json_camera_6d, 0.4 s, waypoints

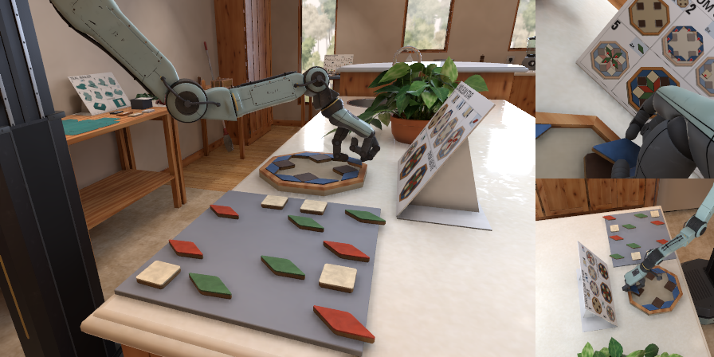R 253 -48 1029, 2 93 36, 98 5 -19, 19, tips 22 30 129, 23 82 131, 8 54 76, -13 51 68. Base. Camera 1297, -3 -93 -36
{"arm": {"position": [0.253, -0.048, 1.029], "rotation": [0.191, -0.352, 0.916, 0.981, 0.051, -0.185], "gripper": 0.019, "thumb": [0.022, 0.030, 0.129], "index": [0.023, 0.082, 0.131], "middle": [0.008, 0.054, 0.076], "ring": [-0.013, 0.051, 0.068]}, "base": [0.000, 0.000, 0.000]}

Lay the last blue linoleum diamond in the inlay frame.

{"arm": {"position": [0.265, -0.059, 1.078], "rotation": [0.327, -0.344, 0.880, 0.945, 0.096, -0.313], "gripper": 0.004, "thumb": [0.023, 0.035, 0.127], "index": [0.024, 0.075, 0.128], "middle": [0.008, 0.054, 0.076], "ring": [-0.013, 0.050, 0.068]}, "base": [0.000, 0.000, -0.001]}
